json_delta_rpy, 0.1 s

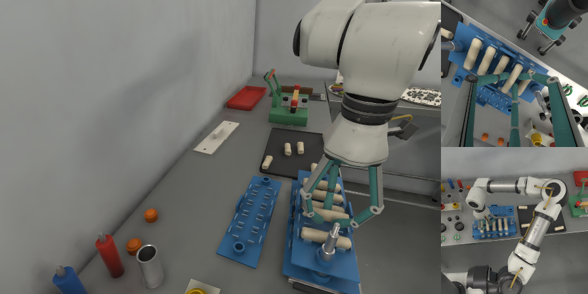R 427 -74 91, 0 -5 -100, -8 100 -5, 21, tips 0 -19 199, 12 8 198, -13 9 198. Base. Camera 488 263 414, 35 -78 -52, -92 -40 -2

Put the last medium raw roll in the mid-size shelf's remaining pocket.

{"arm": {"position": {"x": -0.4, "y": -0.6, "z": -4.2}, "grip": 0.03}}
